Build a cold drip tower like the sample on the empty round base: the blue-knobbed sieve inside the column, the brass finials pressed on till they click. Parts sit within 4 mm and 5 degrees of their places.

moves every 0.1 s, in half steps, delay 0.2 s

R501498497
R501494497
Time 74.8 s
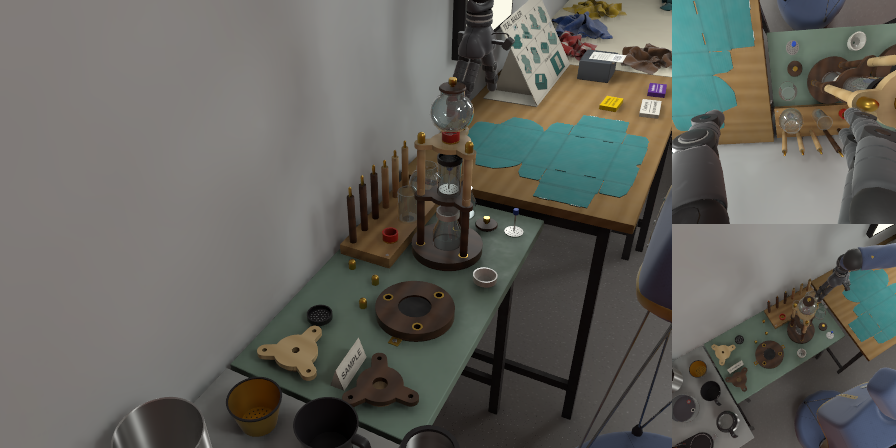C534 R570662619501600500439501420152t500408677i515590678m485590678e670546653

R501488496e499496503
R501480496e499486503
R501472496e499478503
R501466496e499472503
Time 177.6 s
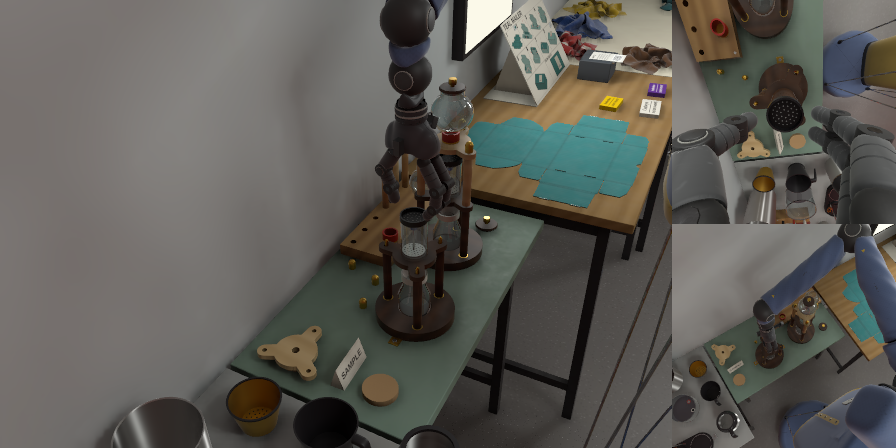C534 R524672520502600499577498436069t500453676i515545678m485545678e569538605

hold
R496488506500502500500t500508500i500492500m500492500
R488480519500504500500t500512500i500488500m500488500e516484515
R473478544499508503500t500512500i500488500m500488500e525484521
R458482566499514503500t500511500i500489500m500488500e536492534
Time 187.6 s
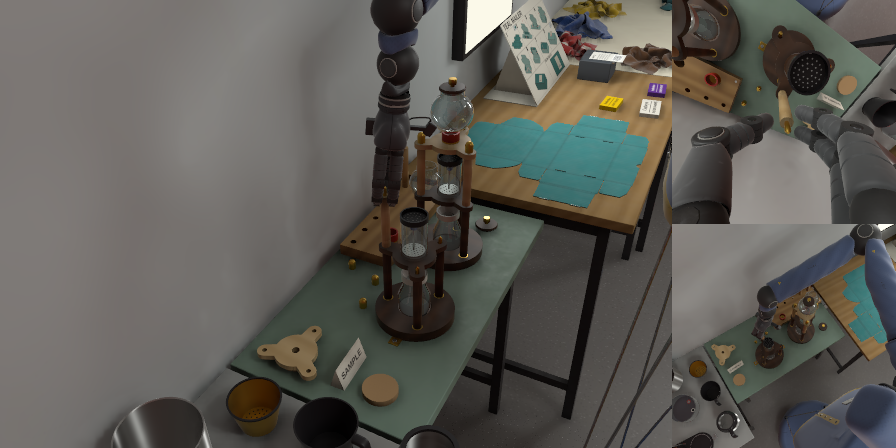C534 R511669529489599495491494401033t500472677i515527678m485528678e580545616

R491460533
R486478560501504497500
R478492587501508497500e541494532
R479502599500508500500e546496532
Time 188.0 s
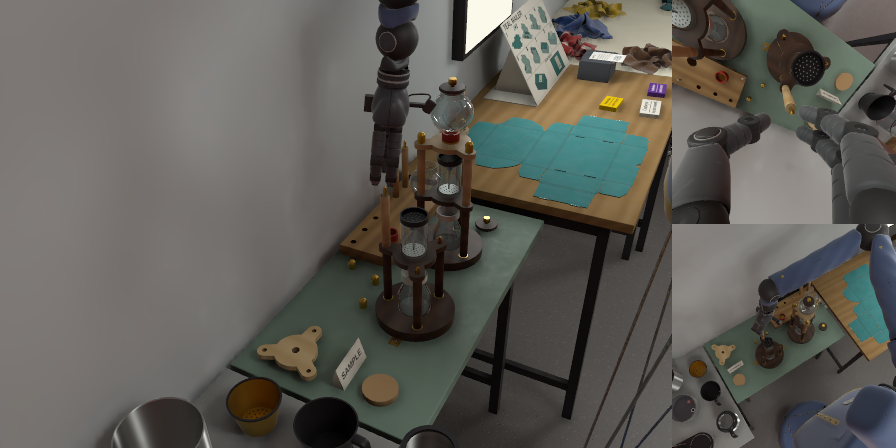C534 R510659534489599495490494401035t500471677i515528678m485528678e585540619

R482508602500508500500
R488512600502510499500
R492514601502512499500
R496516601502512499500
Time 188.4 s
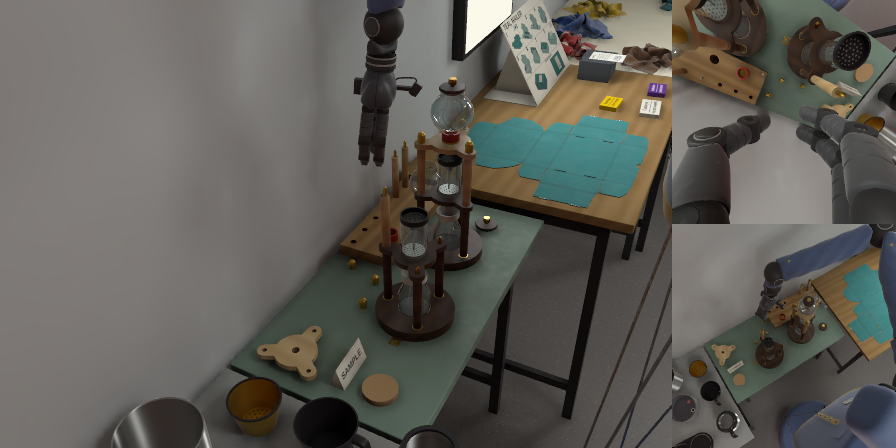C534 R505661559490599496483494402035t500471677i515528678m485528678e594540626

R501518602502512499500e541510525
R505520600502512499500e538508522
R509520601502512499500e543514525
R515524599502512499500e540518522
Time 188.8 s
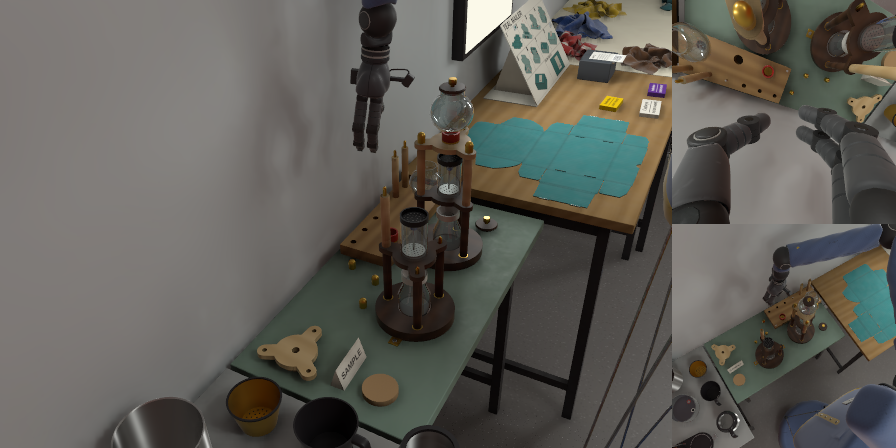C534 R505665580491600497475494403035t500471677i515528678m485528678e604542632

R523524598502512499500e542514521
R527524597502514499500
R530526595503514501500
R536528593503512501500
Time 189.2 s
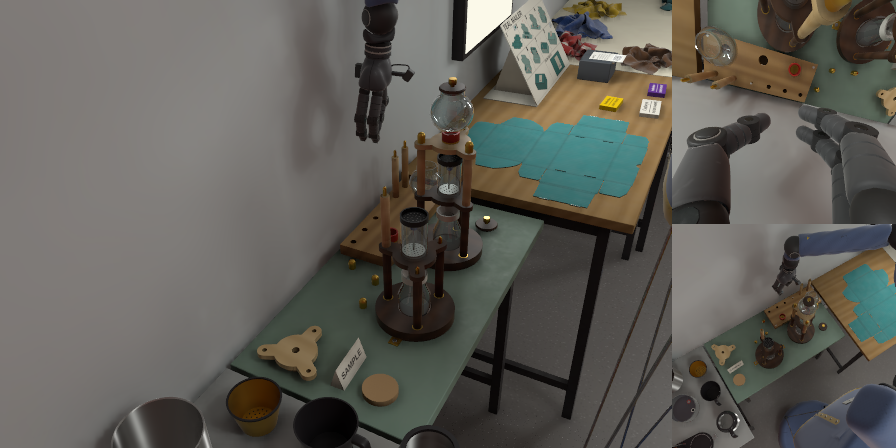C534 R509671602492600498466495406035t500471677i515528678m485528678e613545637

R541530589502510499500e543516518
R545530588502510499500e542514517
R546532585502510499500e542518517
R548538585502510499500e540526517
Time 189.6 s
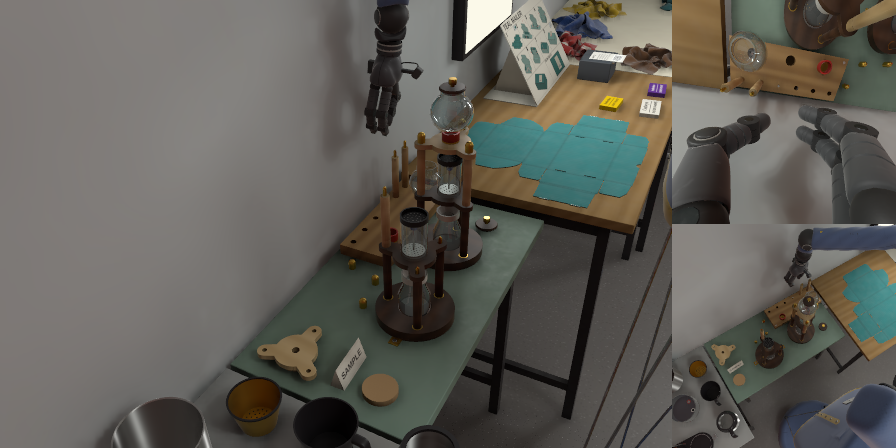C534 R517678623492600499458495409035t500471677i515528678m485528678e624548641

R548538578502508499500e536528512
R542542563502506499500e526526508
R532544548503506501500e517524505
R517542524
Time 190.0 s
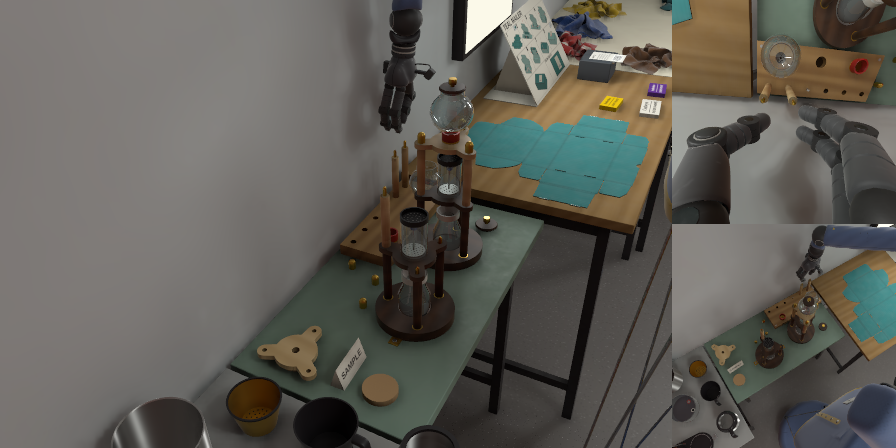C534 R527687642492600500452496412035t500471677i515528678m485528678e632553644

R506532504
R501516496
R501502497
hold
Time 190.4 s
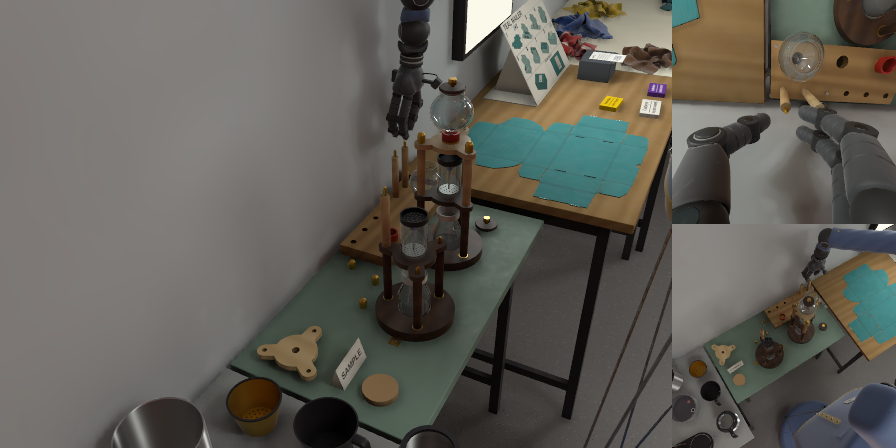C534 R530696647492600500450496413035t500471677i515528678m485528678e633557644

hold
R501510496t500504500i500497500m500495500
R501526496t500505500i500496500
R499540496498500501500t500505500m500495500
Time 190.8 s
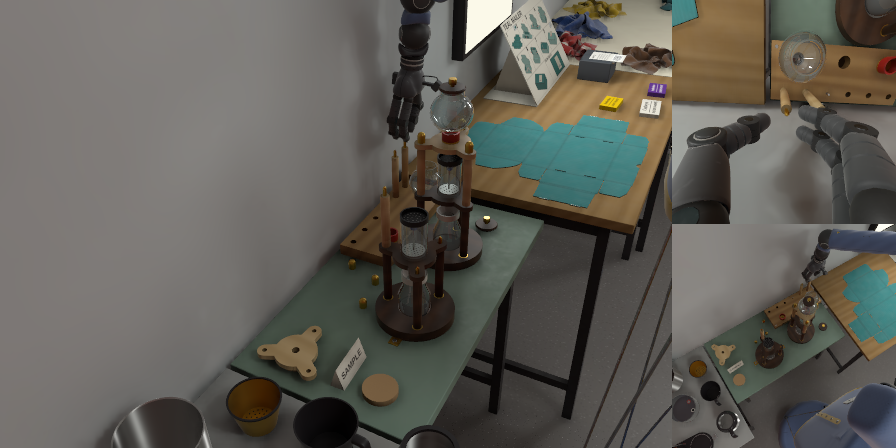C534 R530697647492600501450497413034t500471677i515528678m485527678e633557644

R499546496t500505500i500496500m500495500
R501542496t500505500i500496500m500495500
R503532497t500505500i500496500m500495500
R503514497t500505500i500496500m500494500
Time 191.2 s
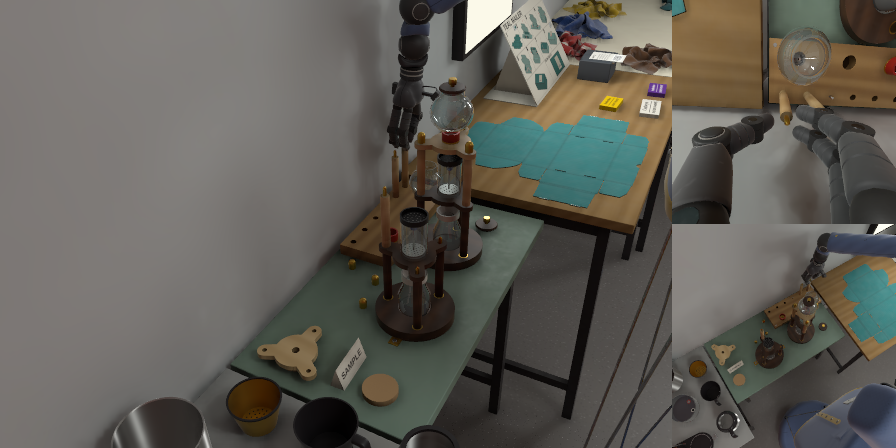C534 R530705646492600500450496413023t500477676i515523678m485522678e631563643

Rt500505500i500496500m500495500
R501496497t500505500i500496500m500494500
Rt500505500i500496500m500494500
Rt500502500i500496500m500494500
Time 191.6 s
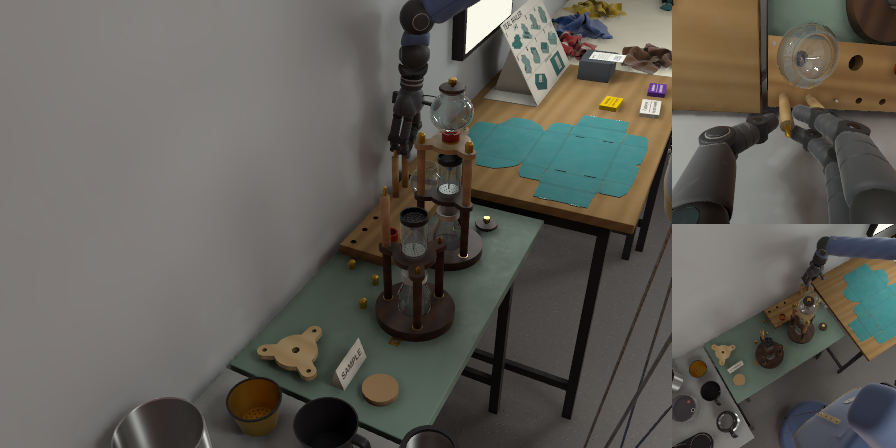C534 R530709646492600500450496413012t500483676i515519678m485515678e630564643

R501496497i500499500m500498499
R501484497t500504498i500498499m500497498e496492499
R501468497t500508496i500496498m500496497
R501450496i500495498
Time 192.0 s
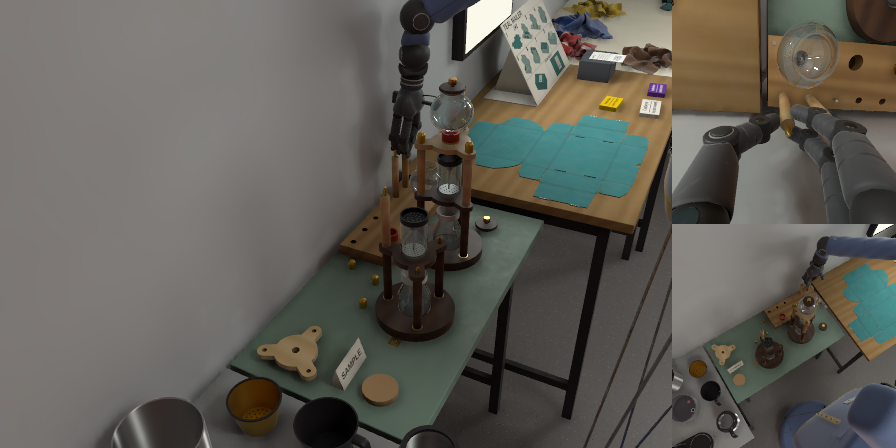C534 R530709646492600500450496413008t500484677i515517678m485512679e630563643

R502438495500498500500t500508497i500494498m500495498
R499424492500496500500
R497412486
R492402479499494498500i500493498e501452502
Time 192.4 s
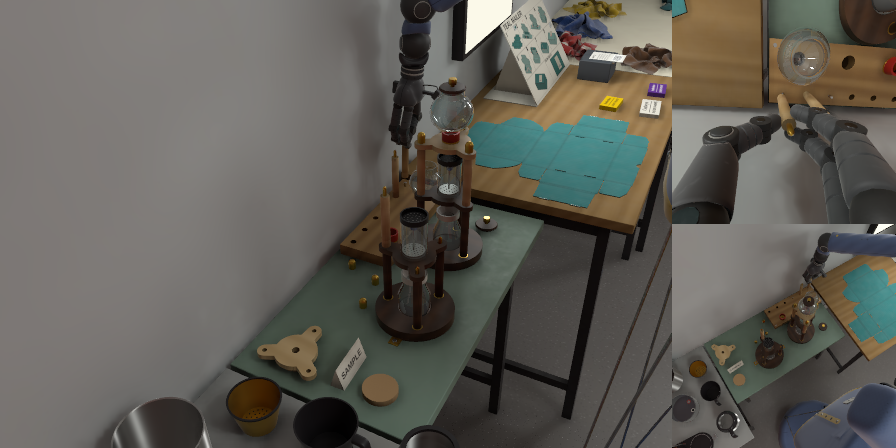C534 R530698646491600500451496413005t500486676i515517678m485511677e634557644

R491402469501492497500e496448499
R486400456501492497500e495452498
R485408446499492498500e492460496
R481414437499492498500e480464492
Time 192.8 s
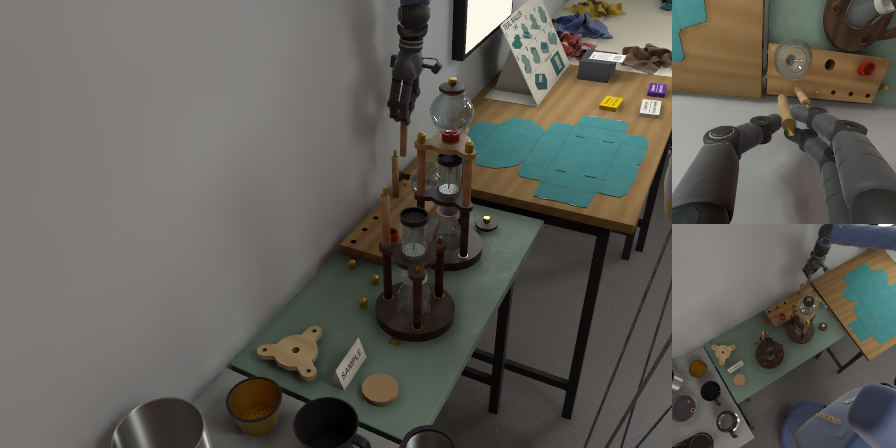C534 R528677641491600500455496411005t500486676i515517678m485511677e636546645

R478420429499492498500e471464489
R479432418499490498500e468472488
R480442411499490498500e468476488
R482450404499490498500e465480487
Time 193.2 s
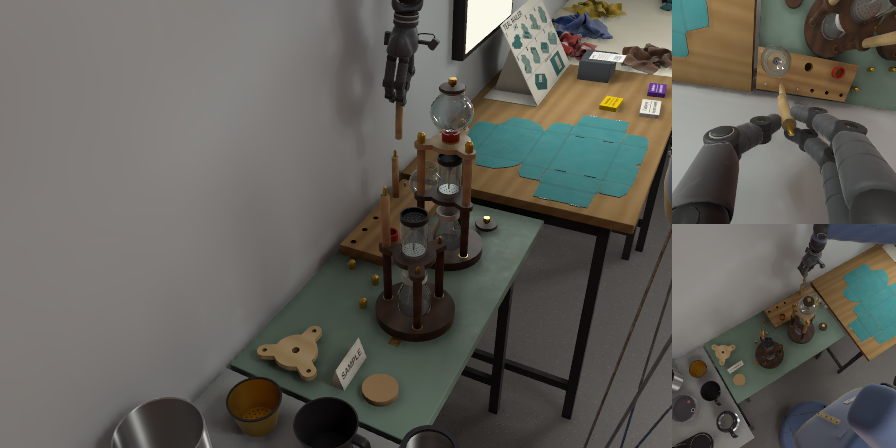C534 R524659626492600500462497408005t500486676i515517678m485511677e632538643

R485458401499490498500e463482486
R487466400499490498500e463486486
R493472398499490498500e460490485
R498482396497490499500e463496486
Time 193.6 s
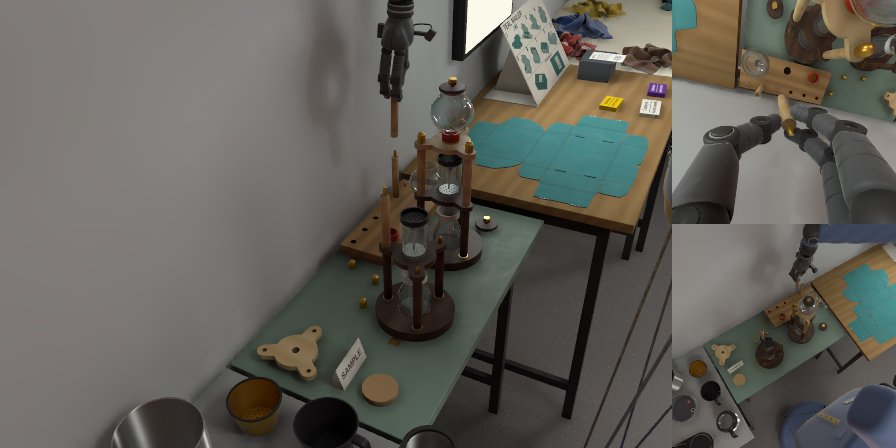C534 R520650608493600499468497405005t500486676i515517678m485511677e624533640

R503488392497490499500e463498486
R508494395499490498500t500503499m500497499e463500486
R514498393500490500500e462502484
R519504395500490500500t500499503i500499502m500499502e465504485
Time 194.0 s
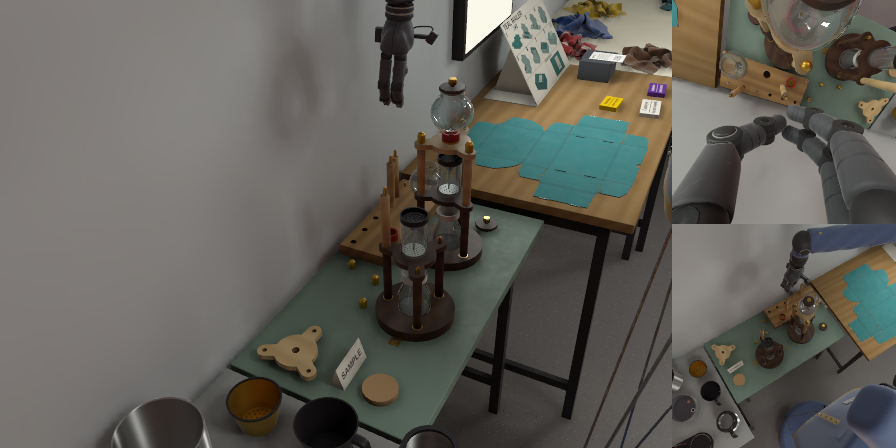C534 R520647583493600498476497403000t500493674i515511676m485508676e616531636

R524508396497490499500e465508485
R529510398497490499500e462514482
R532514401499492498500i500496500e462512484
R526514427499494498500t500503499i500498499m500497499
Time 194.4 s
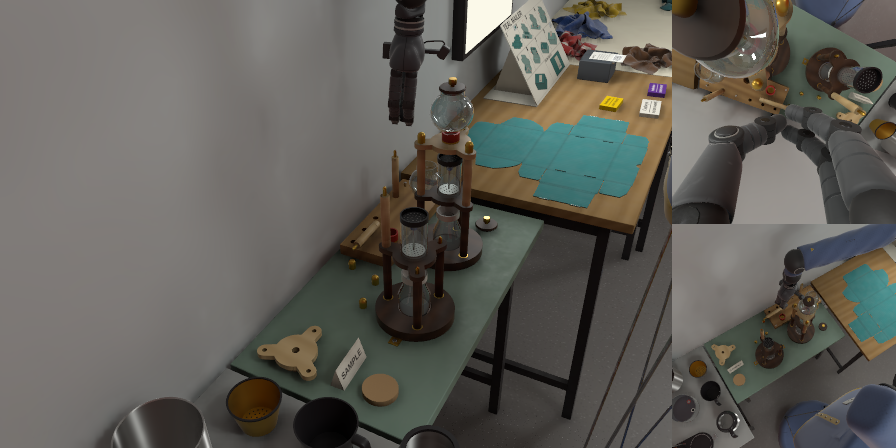C534 R524649563494600498482497402000t500492676i515510678m485507678e606532632

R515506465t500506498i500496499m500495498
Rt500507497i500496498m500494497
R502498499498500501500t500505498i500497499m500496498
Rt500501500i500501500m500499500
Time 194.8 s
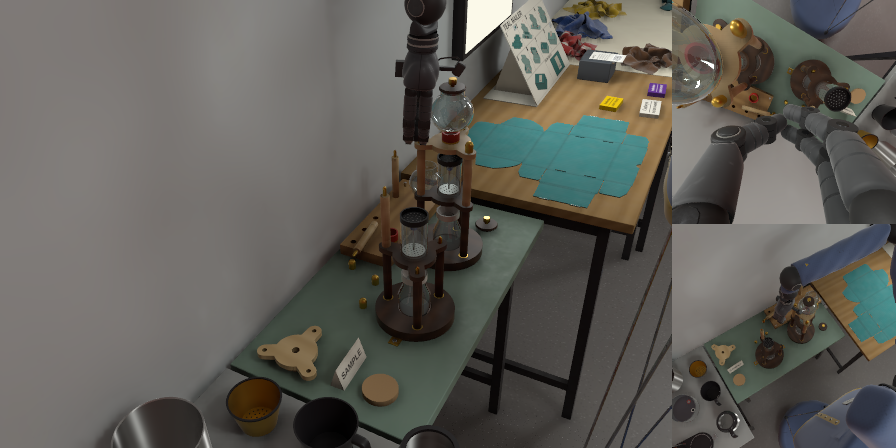C534 R529651551494600498486497401000t500494676i515508677m485506678e602533630

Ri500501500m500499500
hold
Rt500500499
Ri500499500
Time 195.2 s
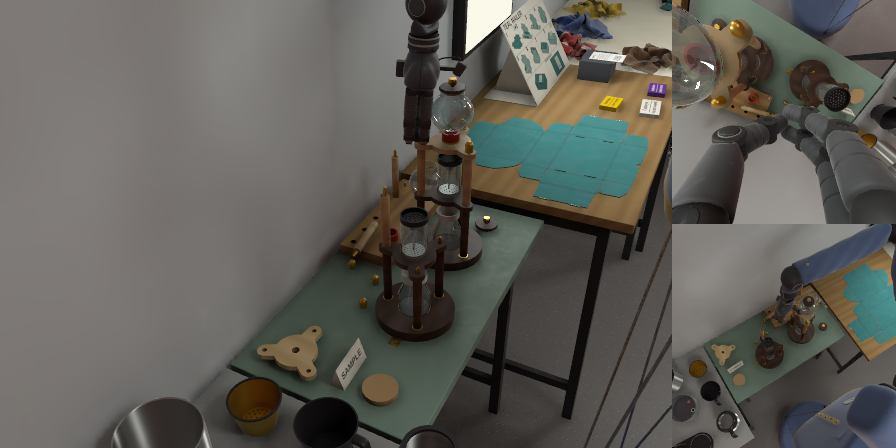C534 R529651551494600497486496401000t500494676i515508677m485507678e602533630

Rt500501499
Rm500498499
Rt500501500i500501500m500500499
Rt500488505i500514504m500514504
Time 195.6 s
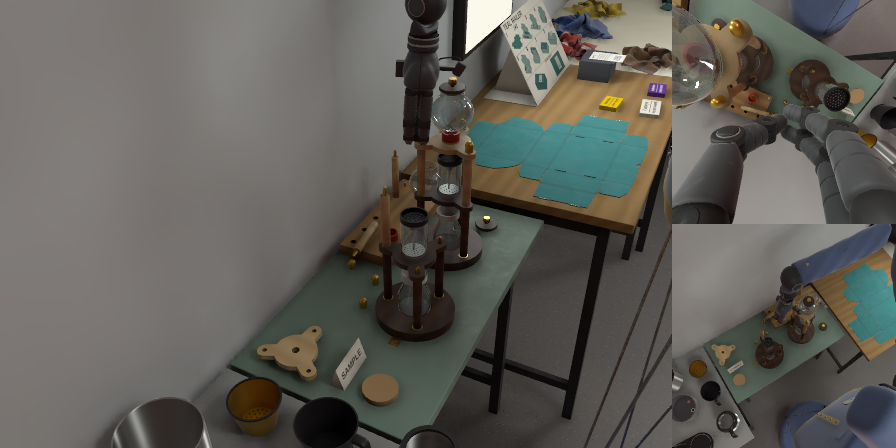C534 R529651551494600497486496401000t500493676i515508677m485506678e602533630

Rt500455510i500534509m500536508
Rt500434506i500567504m500564505
Rt500436498i500565498m500566498
Rt500459493i500541495
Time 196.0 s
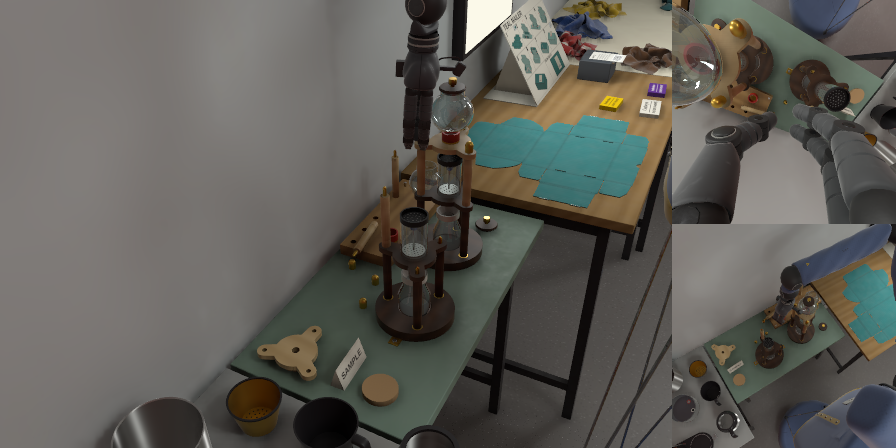C534 R529651551494600497486496401088t500443686i515554686m485551686e602533630

Rt500476493i500525493m500527493
Rt500487496m500513496
Rt500492497i500508497m500507497
R499498496t500503499i500497499m500497499
